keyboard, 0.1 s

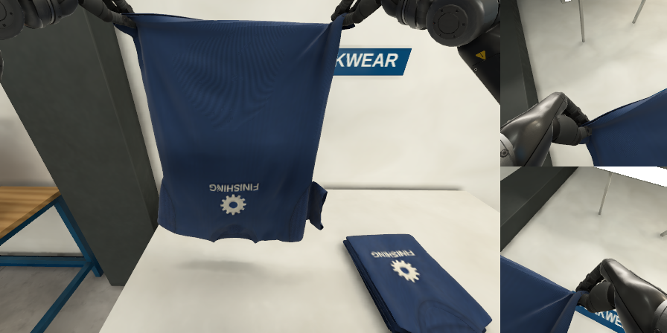R 182 -64 513, -37 43 82, -4 -89 45, 0, tips 16 38 125, 21 50 126, 5 49 125, -12 47 122, -28 49 109. L -247 -65 515, 38 44 82, -4 89 -45, 0, tips 15 -38 125, 20 -51 126, 4 -49 126, -13 -47 121, -28 -48 110. Base. Head 0 29. Camera 710, 0 48 88, 100 0 0

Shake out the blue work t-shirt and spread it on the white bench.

R> r25 s6 L> r25 s5
